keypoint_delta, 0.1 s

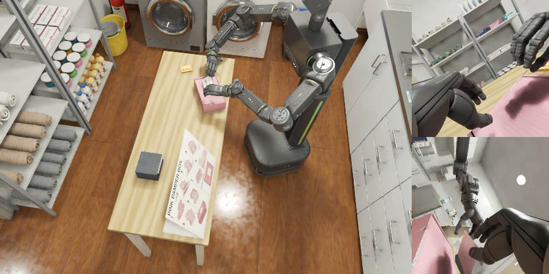R 39 1317 1211, -28 53 -80, 28 -75 -60, 16, tips 12 24 105, 18 53 105, 3 53 105, -11 54 102, -24 55 92. L 28 1331 1100, -41 87 29, 88 46 -13, 25, tips 11 -18 105, 17 -56 106, 3 -55 105, -11 -56 103, -23 -58 92. Base. Camera 1448, 1 86 52, 100 -1 0

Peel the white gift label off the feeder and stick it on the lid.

R500511495497499500499491495t500501500i500500500m500500500r500500500l500501500 L510489485496498501504502499t502496500i500500500m500499501l500500500 B500500500
